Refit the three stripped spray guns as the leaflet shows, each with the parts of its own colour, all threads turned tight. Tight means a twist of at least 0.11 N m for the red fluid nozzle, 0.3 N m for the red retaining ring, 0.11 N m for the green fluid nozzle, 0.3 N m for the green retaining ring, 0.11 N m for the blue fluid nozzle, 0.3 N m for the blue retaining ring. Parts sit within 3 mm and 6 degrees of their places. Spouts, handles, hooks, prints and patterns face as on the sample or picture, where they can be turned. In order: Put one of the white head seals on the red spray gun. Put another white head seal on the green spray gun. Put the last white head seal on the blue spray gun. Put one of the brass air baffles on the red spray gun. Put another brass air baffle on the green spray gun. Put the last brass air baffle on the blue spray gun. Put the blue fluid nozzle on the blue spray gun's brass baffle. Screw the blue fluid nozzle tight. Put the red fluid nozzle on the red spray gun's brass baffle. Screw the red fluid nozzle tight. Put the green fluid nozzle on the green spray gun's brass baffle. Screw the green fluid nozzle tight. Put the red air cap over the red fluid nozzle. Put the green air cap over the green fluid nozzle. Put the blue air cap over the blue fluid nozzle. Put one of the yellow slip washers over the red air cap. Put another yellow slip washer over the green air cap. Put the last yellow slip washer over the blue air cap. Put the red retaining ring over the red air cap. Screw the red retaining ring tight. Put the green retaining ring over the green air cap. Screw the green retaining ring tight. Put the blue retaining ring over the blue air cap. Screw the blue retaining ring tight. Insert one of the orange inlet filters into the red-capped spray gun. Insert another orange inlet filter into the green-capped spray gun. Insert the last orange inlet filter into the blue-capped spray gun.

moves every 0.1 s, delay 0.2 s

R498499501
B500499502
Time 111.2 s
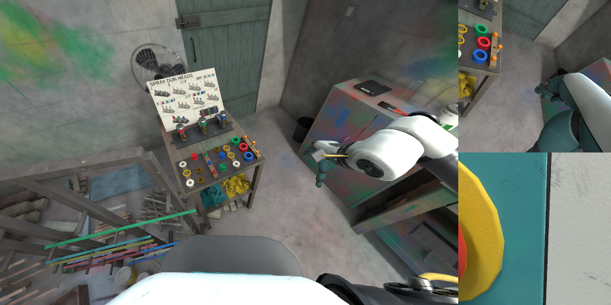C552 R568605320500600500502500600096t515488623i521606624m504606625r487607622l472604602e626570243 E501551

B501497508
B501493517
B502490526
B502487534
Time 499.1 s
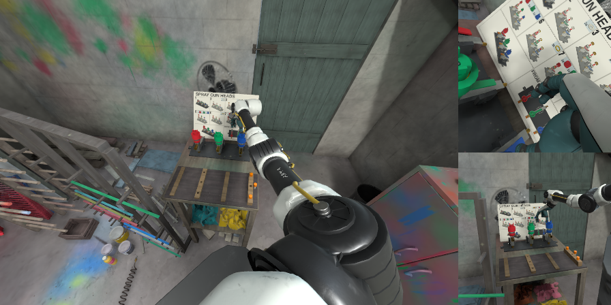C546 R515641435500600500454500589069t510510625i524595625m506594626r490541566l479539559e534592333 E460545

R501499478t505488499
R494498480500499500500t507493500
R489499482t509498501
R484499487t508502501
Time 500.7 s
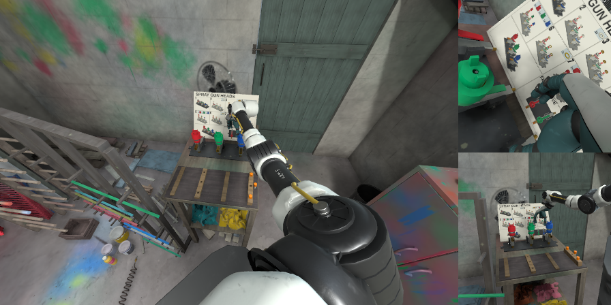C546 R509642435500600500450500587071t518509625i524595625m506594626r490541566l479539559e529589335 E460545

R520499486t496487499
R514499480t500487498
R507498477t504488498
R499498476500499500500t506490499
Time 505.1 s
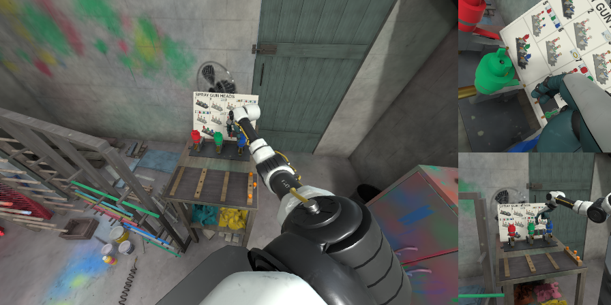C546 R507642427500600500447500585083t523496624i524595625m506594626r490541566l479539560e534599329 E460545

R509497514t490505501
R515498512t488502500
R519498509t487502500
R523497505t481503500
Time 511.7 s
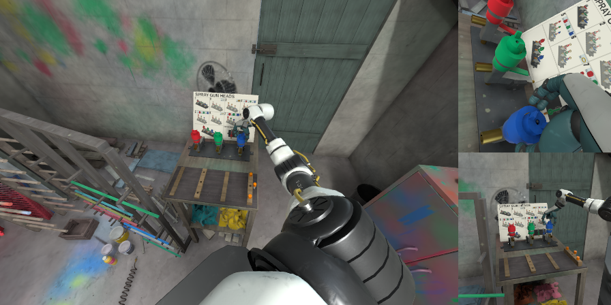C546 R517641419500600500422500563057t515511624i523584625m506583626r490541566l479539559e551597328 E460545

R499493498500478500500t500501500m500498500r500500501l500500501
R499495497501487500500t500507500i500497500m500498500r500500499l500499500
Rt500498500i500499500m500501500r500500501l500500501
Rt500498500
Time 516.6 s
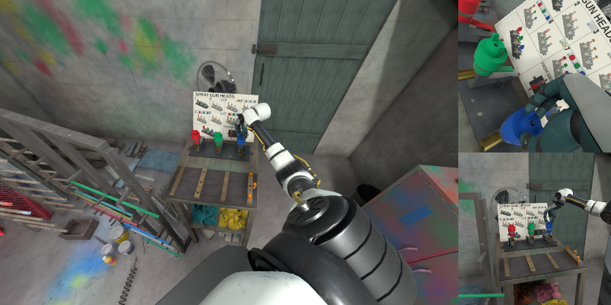C546 R517638419500600501450499587027t515525624i524566626m506568625r490543556l478542551e554603322 E460545

Ri500513500r500499505l501498505
Rt500494500r500499503
Rm501501500r500500502l500500502
Rr500500502l500500502
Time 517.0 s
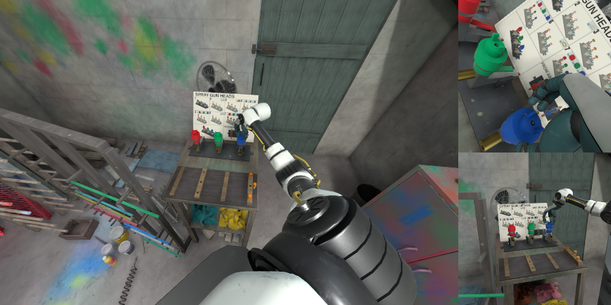C546 R517638419500600500450499587057t514511624i524583625m506583625r490541560l479539555e554603322 E460545

Rr500500502
Rr500500502
Rr500500502l500500502
Rr500500502
Rr500500502
Rl501500501
Rr500499501
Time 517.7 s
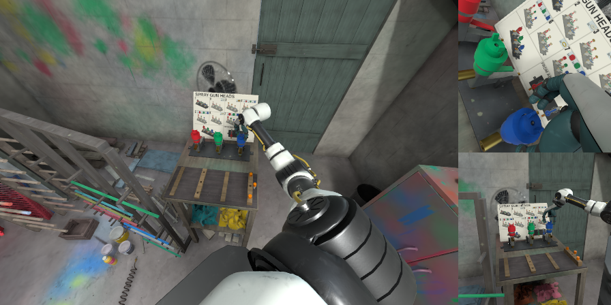C546 R518638419500600500450499587058t514510624i524584625m507583625r490540566l479539560e554603322 E460545

R500498499
hold
R500498499
R500498499
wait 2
R500500498500490500500
R500502498500478500500
R501504499500467500500
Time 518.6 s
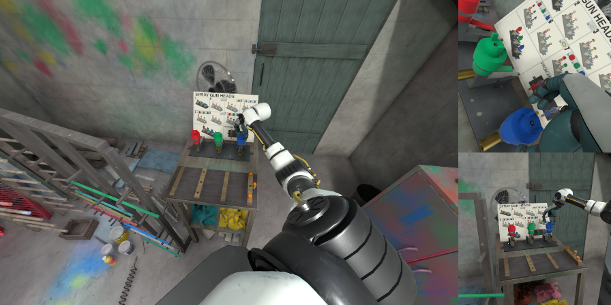C546 R518638419500600500447500585058t514510624i524584625m507583625r490540566l479539560e554603323 E460545

R501506499499462499500
R500505499499463500500
R499504498500468500500
R499502498501479500500
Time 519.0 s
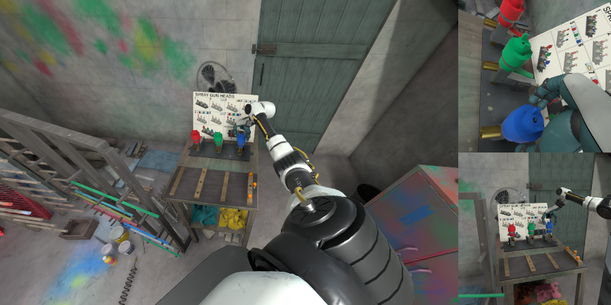C546 R518641419500600499415501552058t514510624i524584625m507583625r490540566l479539560e548595330 E460545

R499499497
hold
hold
hold
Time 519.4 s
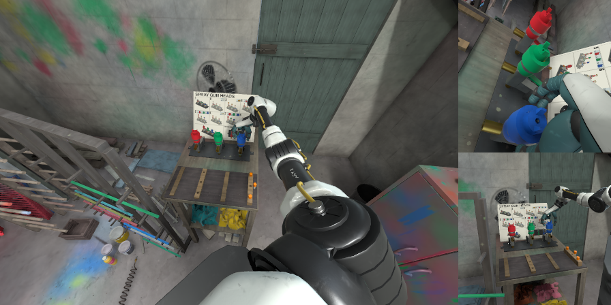C546 R518642419500600500407500536058t514510624i524584625m507583625r490540566l479539560e544591333 E460545

hold
R499499498t501505500i500495500m500495500
Rt501512500i500488500m500488500
Rt500512500i500488500m500488500
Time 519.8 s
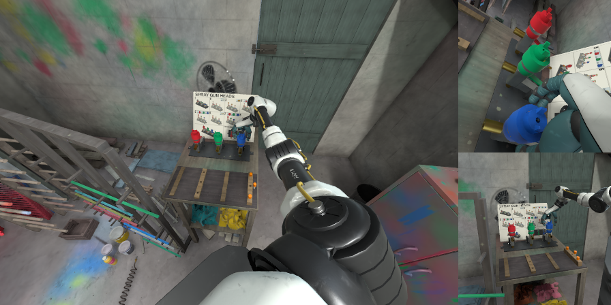C546 R518642419500600500407500536056t515511624i524582625m507582625r490540566l479539560e544591333 E460545

R500498498500500500500t500499500i499500500m500500499
Rt501512498i499497499m499495498r500501499l500500499
Rt502526494i498491498m499489496r500500497l500500497
Rt503534490i498485497m499484495l501500497
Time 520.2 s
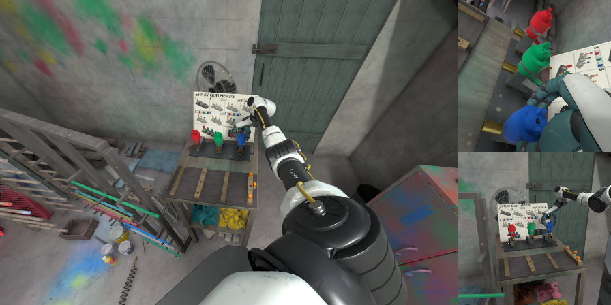C546 R518642419500600500407500536046t515516625i524577625m506577625r490540566l479539559e543590334 E460545

Rt502532491r500500497
Rt502534490i498482496m500481494r500500497l501501497
R500497498500506500500r500500497
R500497498500516500500r500500497l500500498
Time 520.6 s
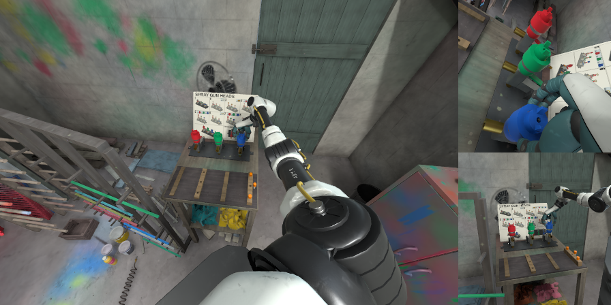C546 R518642419500600500407500536043t515518624i524576625m506577625r490540562l479539556e543590334 E460545

R500498498500525500500m500482495r500500497l500500498
R500497498501528500500
R500497499501530500500t510534490r500501498l500501498
R501497500501530500500
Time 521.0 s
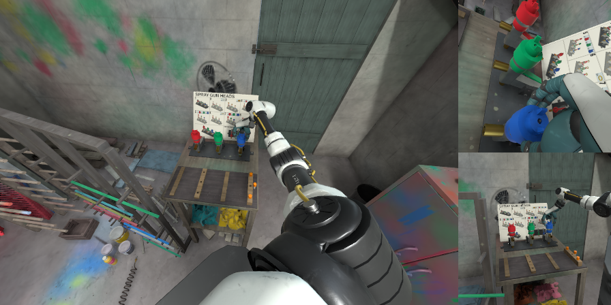C546 R518642419500600499419500559042t507518624i525574625m507577625r491540558l479540553e550598328 E460545

R501497500500527500500t516534490m498480494l500501499
R501497500500520500500t517534490r499501499l500501499
R500498498500498500500
Rt520534489r499501499
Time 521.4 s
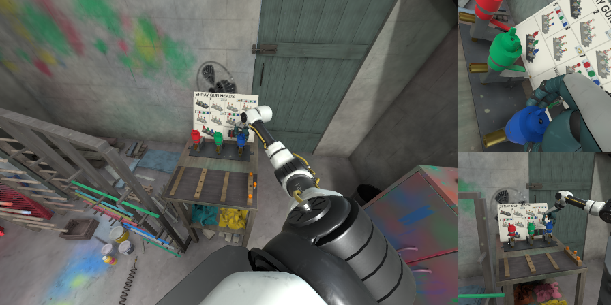C546 R518642419499600499442500581042t505519623i525574625m507577626r490541557l479541551e553603323 E460545

hold
Ri496481496r500502499
hold
R499497497500500500500
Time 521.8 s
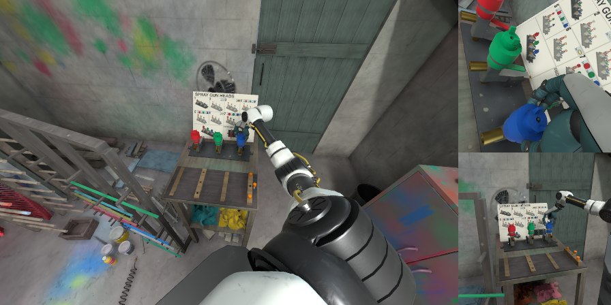C546 R518642419500600500435500576042t510519624i524576625m505576626r490543556l478541551e553602323 E460545

Rt517534490
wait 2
Rt515532490i497481496m500482494
Rt508516498i498491499m500491498
Rt500499500i500501500m500501500
Rt500498500i500502500m500502500
R499498497t501496500i500504500m500504500
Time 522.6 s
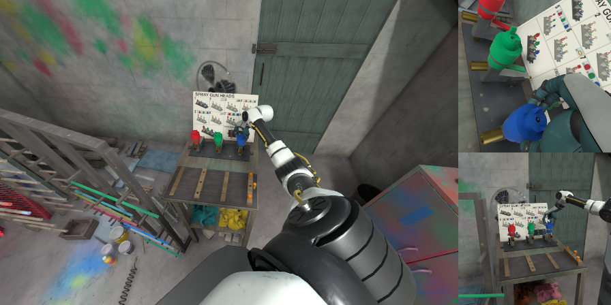C546 R518642419500600500435500576043t510518624i524577626m505576626r490543556l478541551e553602324 E460545

Rt502490500i500509500m501509500r500498502l500499501
Rt504491500i500507500m501509499r500499504l500499503
Rt503496500i499501500m501503499r500497504l501497504
Rt502501500m501498500r500499506l501499505
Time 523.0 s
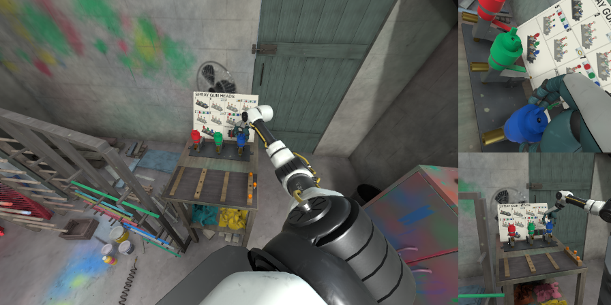C546 R518642419500600500435500576059t512510624i524584626m505584626r490542557l478541552e553602324 E460545

Rt501502500r500499503
Rr500500502l500500502
Rm500499500r500500502l500500502
hold
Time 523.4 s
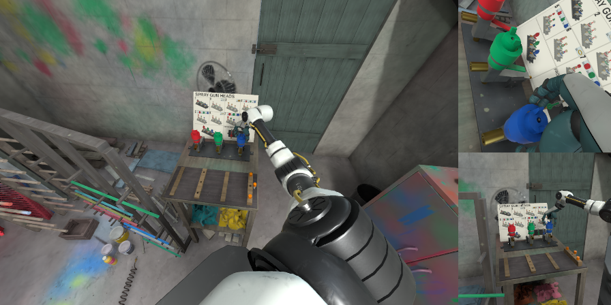C546 R518642419500600500435500576059t514510624i523583626m506584626r490540564l478539558e553602324 E460545

Rr500500502l500500502
Rr500500502
hold
R501498498500501500500
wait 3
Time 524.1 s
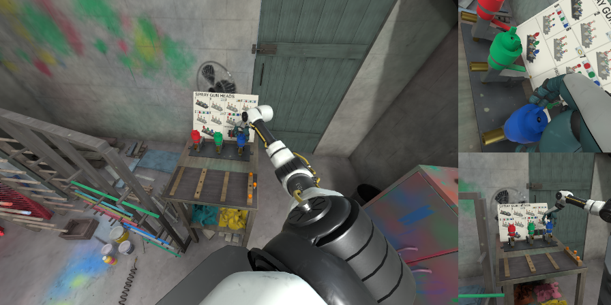C546 R518642419499600500436500577059t514510624i523583626m506584626r490540566l478539559e553602324 E460545

R498487498t501508500i500493500m500493500
R497475497500499500500t501512500i500488500m500488500
R498459497500497500500t500512500i500488500m500488500
R500450495500494500500t500510500i500487500m500487500
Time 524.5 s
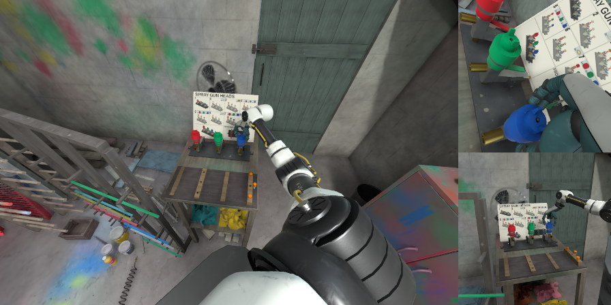C546 R518638419500600500436500577046t515516624i523577626m506577626r490540566l478539559e554601324 E460545

R503454484500487500500t500509500i500494500m500494500
R504469471500479500500t500508500i500494499m500494499
R505492461500474500500t500505499i500495499m500495499
R505510457500472500500t500502500i500498500m500497500
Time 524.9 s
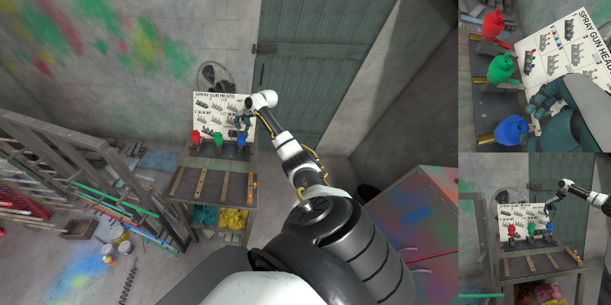C546 R518623414500600500424500565022t515528624i523565626m506566625r490540566l478539559e562594326 E460545

R506523455499471500500t501508498i500496499m500496499r500500499l501500499
R506529454499470500500t500500501i500501500m500501500r500500501l501500500
R507532455499471500500r500500501
R508533455499471501500
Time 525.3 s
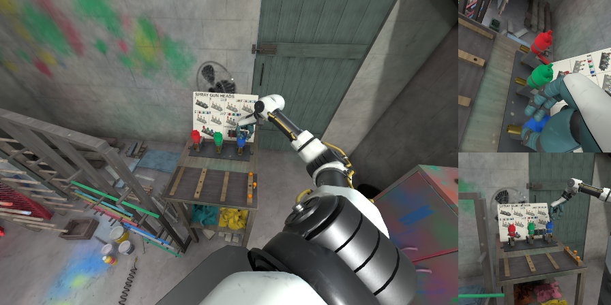C546 R520630398500600500405500532012t516534623i523561625m506561625r490540566l479539559e578588320 E460545

R511535456499471501500
R513537456499470500500
R515540458500471500500
R516540459500472500500
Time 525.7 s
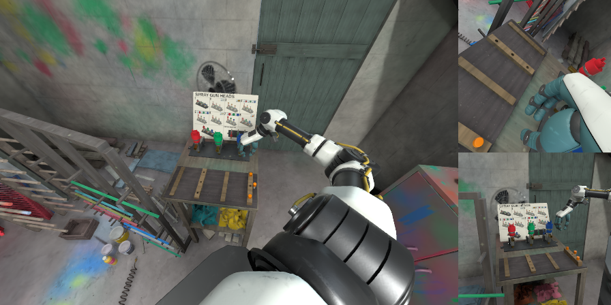C546 R525643381500600500400500494018t515530625i523563625m506563625r490540567l479539559e585585316 E460545

R517540461499473500500
R516537464499475500500
R513530471500480500500
R509522479500485500500
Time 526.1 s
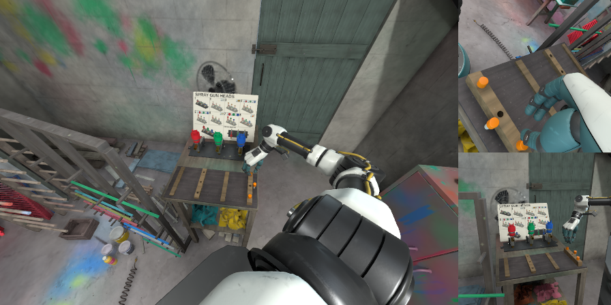C546 R531659366500600500409500459018t515530625i523563625m506563625r490540567l479539559e586590311 E460545

R505511489
R501504496500497499500
hold
R499498499500500500500
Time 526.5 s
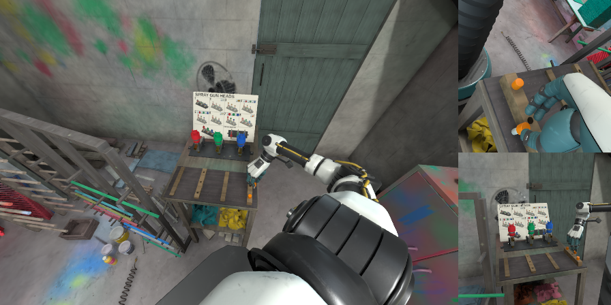C546 R534666361500600500415500447018t515530625i523563625m506563625r490540567l479539559e586593309 E460545

R499498499
hold
R500501501
R500505503
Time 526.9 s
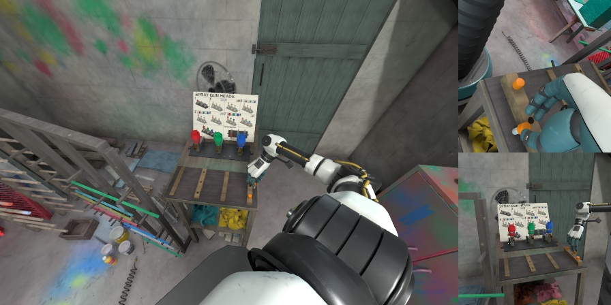C546 R534666361500600500415500447018t515530625i523563625m506563625r490540567l479539559e586594309 E460545

R500509503
R499511501
R499508499
R499504498
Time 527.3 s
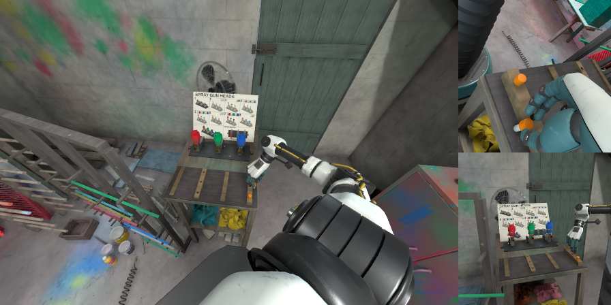C546 R534669362500600500415500447018t515530625i523563625m506563625r490540567l479539559e583597308 E460545

hold
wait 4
R499498501
hold
hold
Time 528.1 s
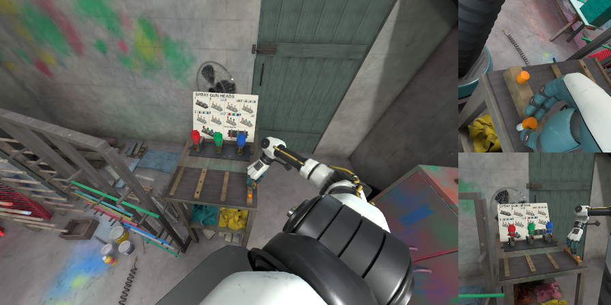C546 R534670362500600500415500447018t515530625i523563625m506563625r490540567l479539559e582599308 E460545

hold
Rt500507499i500496500m500496500
hold
Rt500506500i500496500m500495500
Rt500499500i500501500m501500500
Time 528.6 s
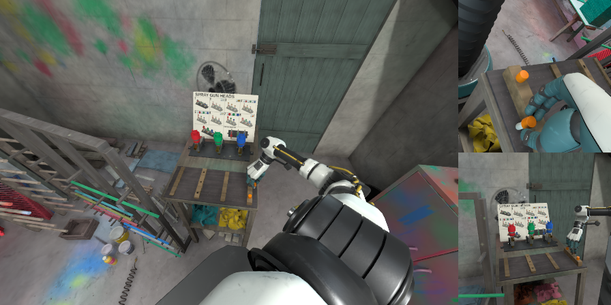C546 R534670362500600500415500447013t515534624i524561625m506561625r490540567l479539559e582599308 E460545

R500499499t501510497i499495499m500496498r500500498l500500499
Rt502522491i498490496m499491495r500500497l500500497
Rt503529487i498486495m499487494r500500497
Rt503527488m499487494r500500497l501500497
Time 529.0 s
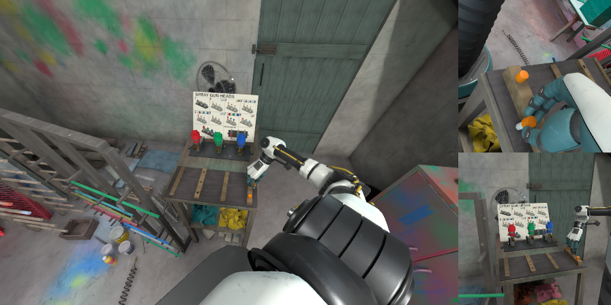C546 R534670362500600500415500447009t515536624i523560625m507560625r490540565l479539559e582599308 E460545

Ri497485494r500500497
Rm499487494r500500497l501501498
Rr500500497l500500498
hold
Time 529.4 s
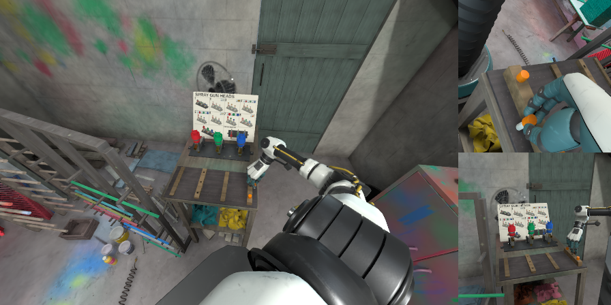C546 R534671362500600500415500447006t515538623i524560625m505558624r490540562l479539555e582599308 E460545

R499495500501500499500r500501497l500500498
R499489499502499499500
R498482500505499498500
R495476500508498498500r499501498l500501499
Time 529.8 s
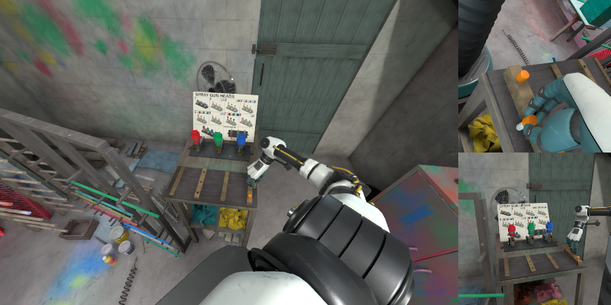C546 R534670362501600500415501447006t515538623i523560625m505558624r490541558l479539553e583597308 E460545

R487475504512498496500
R476478510515497495500
R463484517519496494500i498484494r500502499l500501499
R453489523523495494500
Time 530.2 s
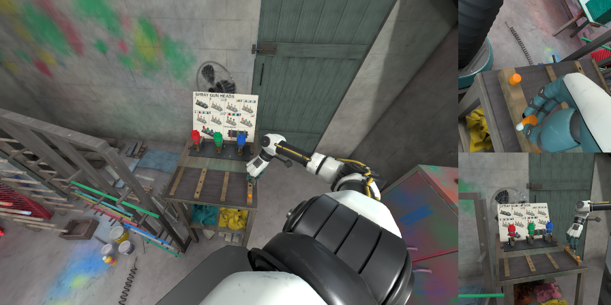C546 R531662364505599513417511445006t515538623i523560625m505558624r490542556l478540552e588590309 E460545

R447492527526495493500
R444494530527496492500
R444495530527496491500
R443498528526496491500
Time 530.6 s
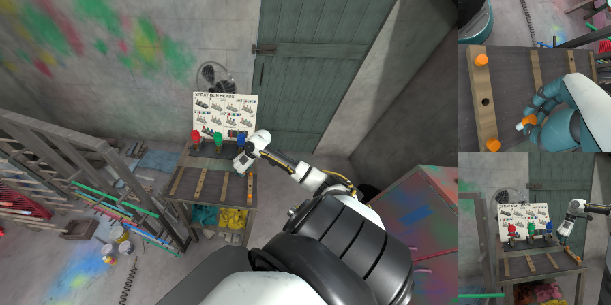C546 R514658374511590542422534447005t515538623i525560625m505557624r490543556l478541551e568613305 E460545

R444500526526495491500
R444502524526495491500
R444504522527495491500
R444507521527495491500
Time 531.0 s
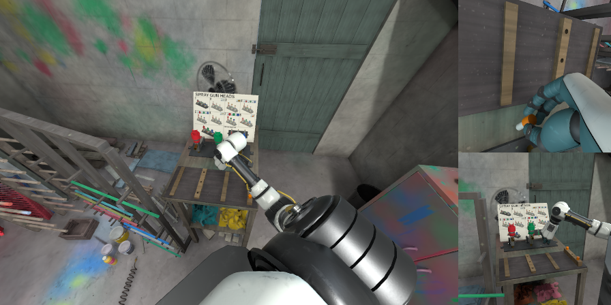C546 R493656387516569571430558459005t515538623i525560625m505557624r490543556l478541551e533627297 E460545

R444509519527494490500t503524489i496484493m501490495
R444510519527494490500
R447511517526494491500
R451511515524495492500
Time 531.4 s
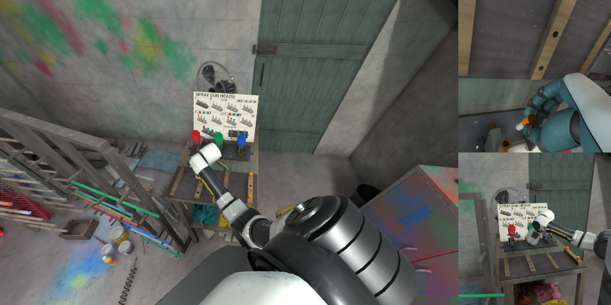C546 R472658396518538591440577479005t515538623i524560625m506558624r490543556l478541551e510626290 E460545

R457510512521495494500
R465508510517495495500
R475506506511496497500
R487504502506497498500
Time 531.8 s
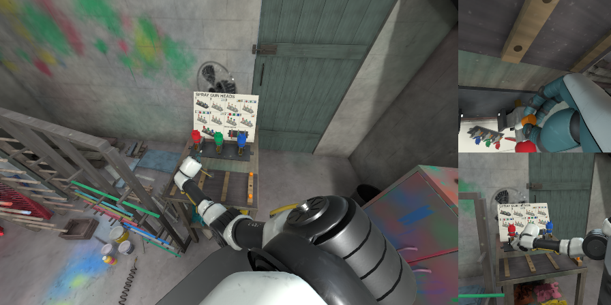C546 R454660403515508599448586501006t516538623i524560625m506558624r490543556l478541551e499621293 E460545

Rt502523490m499491495
Rt501516494i497487495m500494497l500501500
hold
R500499499
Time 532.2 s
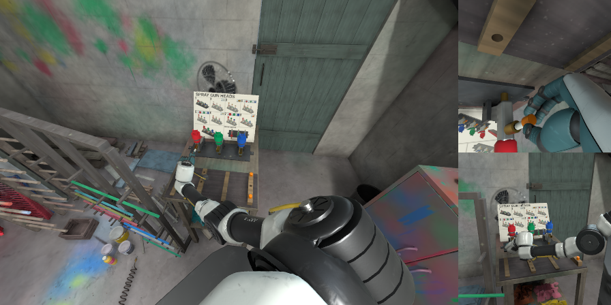C546 R449661404512500599450587506006t515538623i524560625m506558624r490543556l478541551e498619294 E460545

hold
R500498499499500500500
R500497499496500500500
R499496500495500501500
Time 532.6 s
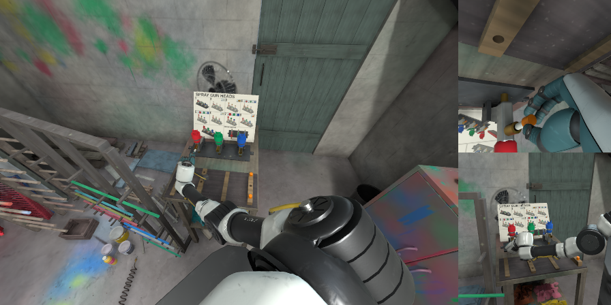C546 R449661404512500599450587506006t515538624i524560625m506558624r490543556l478542551e498619295 E460545

R499496502
R500498504
R501498505
R501498505
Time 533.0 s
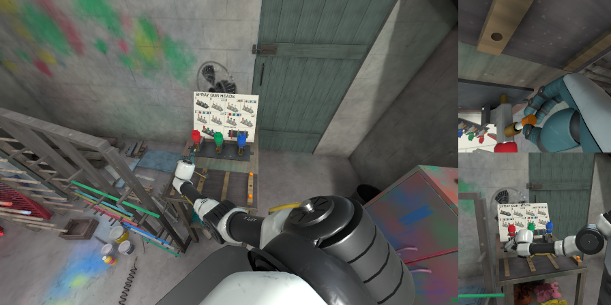C546 R449661405512505599450586502006t515538624i524560625m506558624r490543556l478542551e497618296 E460545

R501498505
R501498506
R501498506t502518493i497486495
R501498506t502521491i497485494m500492496
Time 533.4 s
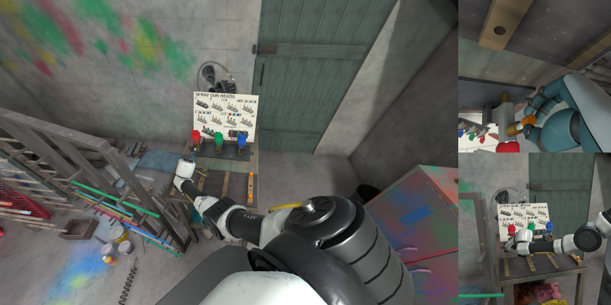C546 R449661407512505599450586502006t515538624i524560625m506558624r490543556l478542551e496617298 E460545

R502498507t502524490i497483493m500491496
R502498507t503525489m499490496
R502498507i496483493m499490495
R501498507
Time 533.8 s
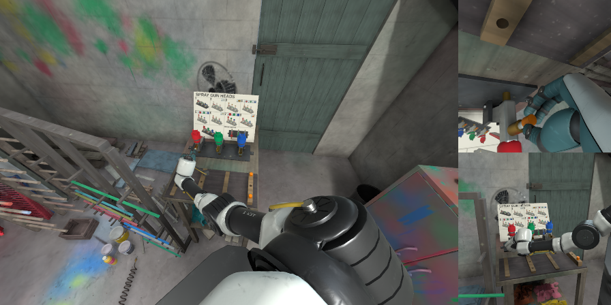C546 R449661410512505599450586502006t515538624i525560625m506558625r490543556l478542551e496615300 E460545

R501498507
R501498507499500500500
R501498507
R500498499500500500500
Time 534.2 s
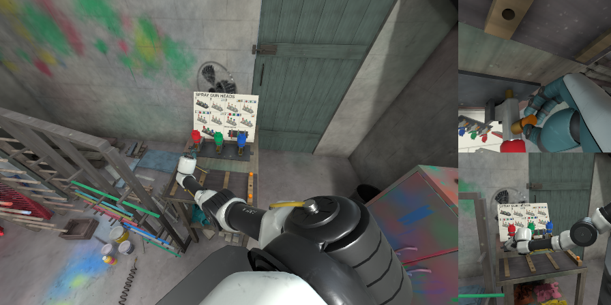C546 R450661412512505599450586502006t515538624i524560625m505557624r490543556l478542551e495613303 E460545

hold
hold
hold
hold
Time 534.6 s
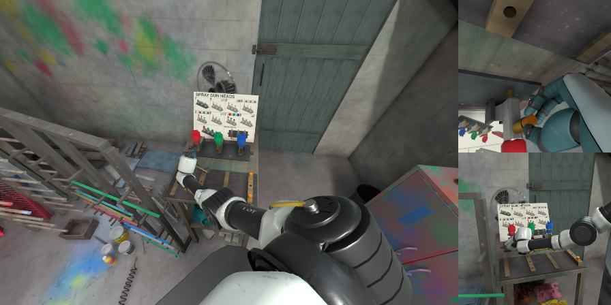C546 R450661412512505599450586501006t515538624i523560625m505557624r490543556l478542551e496614302 E460545

hold
Rt503523490i497484493m500492496
Rt501511497i499493498m500496499
Rt500499500i500501500m500501500
Rt500497500i500503500m500503500
Rt500497500i500504500m500504500
hold
Ri500501500m500501500
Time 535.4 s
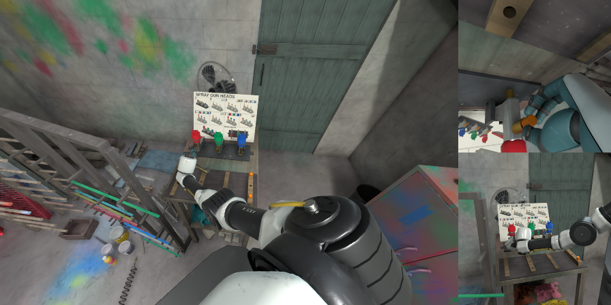C546 R450661412512505599450586501011t515535624i524562625m505559624r490543556l478542551e495614303 E460545

Ri500498500
Rt500497500i500498500m501500500r500499502l500499501
Ri500499500m501501501r500498506l501497503
Rr500498504l501498506
Rl501499505
